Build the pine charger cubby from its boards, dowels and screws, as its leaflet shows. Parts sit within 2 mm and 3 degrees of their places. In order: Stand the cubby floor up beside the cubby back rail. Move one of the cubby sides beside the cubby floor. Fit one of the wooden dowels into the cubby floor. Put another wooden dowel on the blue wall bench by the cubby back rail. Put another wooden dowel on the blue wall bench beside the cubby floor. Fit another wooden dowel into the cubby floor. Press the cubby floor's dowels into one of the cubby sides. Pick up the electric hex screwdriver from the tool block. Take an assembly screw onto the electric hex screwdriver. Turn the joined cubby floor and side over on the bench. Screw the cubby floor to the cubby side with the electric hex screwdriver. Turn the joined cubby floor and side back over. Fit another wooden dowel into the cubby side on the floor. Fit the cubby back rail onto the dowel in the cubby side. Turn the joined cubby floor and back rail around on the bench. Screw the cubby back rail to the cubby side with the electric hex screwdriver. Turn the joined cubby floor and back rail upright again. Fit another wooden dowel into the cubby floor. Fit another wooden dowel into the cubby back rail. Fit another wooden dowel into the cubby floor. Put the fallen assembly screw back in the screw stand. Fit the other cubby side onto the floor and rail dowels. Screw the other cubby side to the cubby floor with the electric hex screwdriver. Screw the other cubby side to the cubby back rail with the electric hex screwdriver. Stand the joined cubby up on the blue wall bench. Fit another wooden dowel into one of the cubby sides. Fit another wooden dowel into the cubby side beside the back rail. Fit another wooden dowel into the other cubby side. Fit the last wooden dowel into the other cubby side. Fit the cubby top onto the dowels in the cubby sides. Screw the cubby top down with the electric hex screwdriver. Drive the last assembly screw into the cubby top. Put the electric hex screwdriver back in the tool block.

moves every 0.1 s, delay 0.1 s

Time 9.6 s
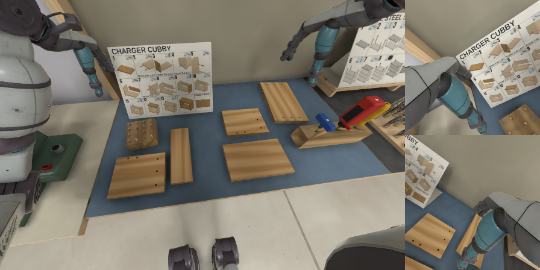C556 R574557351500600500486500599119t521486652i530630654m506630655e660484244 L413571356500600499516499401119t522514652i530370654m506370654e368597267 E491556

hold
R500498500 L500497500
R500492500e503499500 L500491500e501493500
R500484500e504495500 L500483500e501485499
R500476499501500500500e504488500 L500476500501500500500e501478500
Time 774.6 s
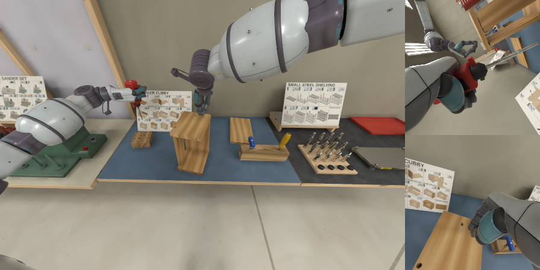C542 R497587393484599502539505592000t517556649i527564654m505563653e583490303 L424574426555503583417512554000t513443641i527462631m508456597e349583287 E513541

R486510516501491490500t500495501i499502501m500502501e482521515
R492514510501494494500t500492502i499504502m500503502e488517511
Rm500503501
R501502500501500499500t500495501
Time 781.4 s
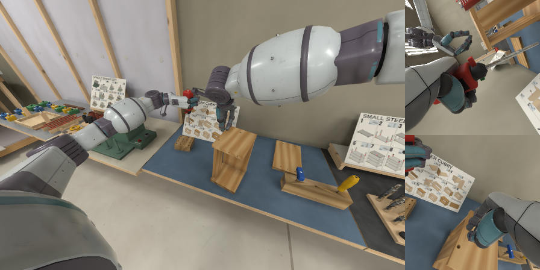C537 R527587383500600501558499582000t520545651i531562654m506564654e590498282 L494576439580502560440512579000t513443641i527462631m508456597e377584334 E533536

Rt505533485i498478488m501489494 L469537526499497501500
Rt504523490i498483492m501494497 L467539528499497500500
Rt503515493i500488494m500497498 L468538529499497500500
Rt503508496i501493497m500499500 L469538528500497501500
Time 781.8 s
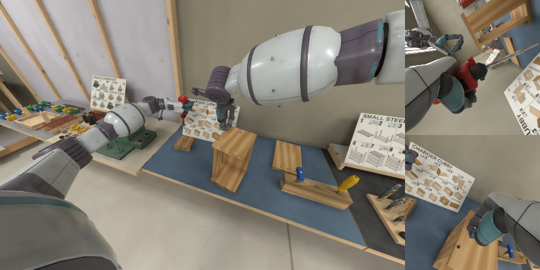C537 R527587383500600501558499582000t519551650i529561653m506559652e590498282 L483589448578502563438512577000t513443641i527462631m508456597e380588334 E533536

Rt501501499i501497499m500502501 L469538528500496501500
Rt500494501i500503501m500504502 L469538528499496501500
Rt500493502i500504502m500504502 L476536522499497501500
Rt500494501i500503501 L486533513
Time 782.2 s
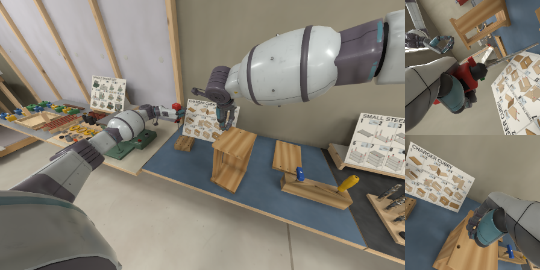C537 R527587383500600501558499582000t520549650i531562654m506561653e590498282 L470605460576502566435512575000t513443641i527462631m508456597e388593337 E533536

Rt501506498i499495498m500498499 L495523506
Rt503523491i498484492m501492496
Rt505535484i498477488m501488493 L500499500
Rt504527488i498482491m501492495
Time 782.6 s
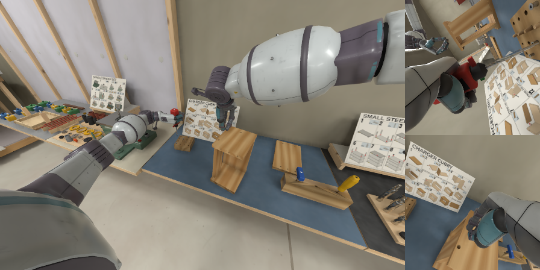C537 R527587383500600501558499582000t520549650i531561653m506561653e589498282 L466614463575502566434512574000t513443641i527462631m508456597e394595339 E533536

Rt503518492i499487494m500495497
Rt503510496i502491496m500498499
Rt502503498i501496498m499500500
Rt500495501i498503501m500503501 L500499501
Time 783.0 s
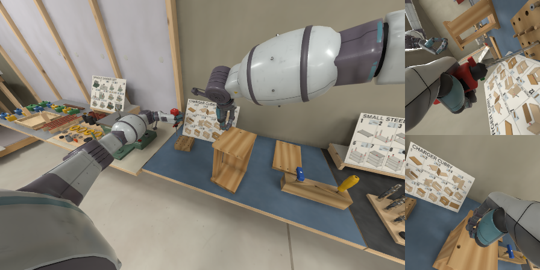C537 R527587383500600501558499582000t520553649i534559653m505560652e590498282 L466614463574502567434512574000t513443641i527462631m508456597e394595339 E533536

Rt500490502i498506502m500504502
hold
Rt500495502i500502501m500501501
Rt502515495i499490496m501495497
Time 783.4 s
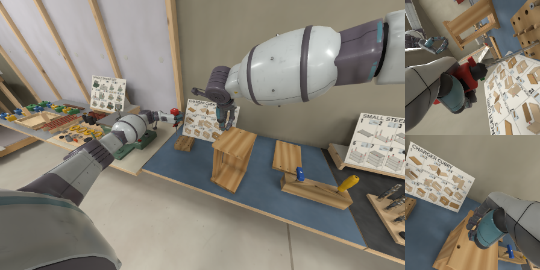C537 R527587383500600501558499582000t520545650i531565654m505564654e590498282 L466614463574502567434512574000t513443641i527462631m508456597e394595340 E533536

Rt504530488i498479490m501490494
Rt505534485i498477488m501489494 L506498499
Rt505525488i500481490m501492496 L517497498
Rt506518492i505486494m501495498 L524498498500500501500
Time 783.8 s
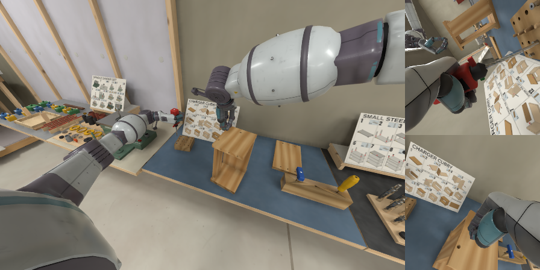C537 R527587383500600501558499582000t517551649i526561653m505560652e590498282 L467614463574502567433512574000t513443641i527462631m508456597e394595339 E533536

Rt505511495i504491496m501498499 L523502498
Rt502503498i502496498m501500500 L516506499
Rt500494502i497504502m500502501 L511510498
Rt500488503i499507503m500504502 L506508499
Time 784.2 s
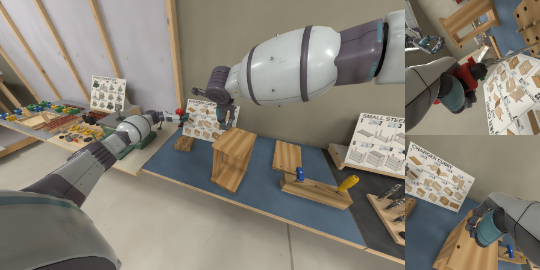C537 R527587383500600501558499582000t519554648i533560652m505561653e589498282 L475615463574502567433511574000t513443641i527462631m508456597e396597340 E533536

hold
Rt500493502i500502501m500502501
Rt502512497i499491496m500495498
Rt504528490i498480491m501490495
